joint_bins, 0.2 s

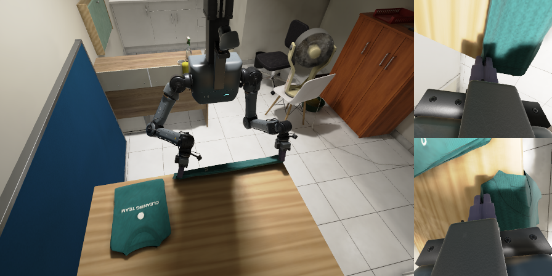R joints 23 37 -36 118 44 -108 87, 519 -305 837, 44 -31 -84, -89 -1 -46, 4. L joints 11 1 9 120 14 -105 -112, 515 326 835, 46 0 -89, -89 -1 -46, 4. Torso joints 291. Base. Camera 1142 -273 1838, -65 13 -75, 18 98 1

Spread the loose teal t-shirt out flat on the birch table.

135 118 131 114 126 130 121 0 139 131 125 113 126 128 132 6 128 128 128 128
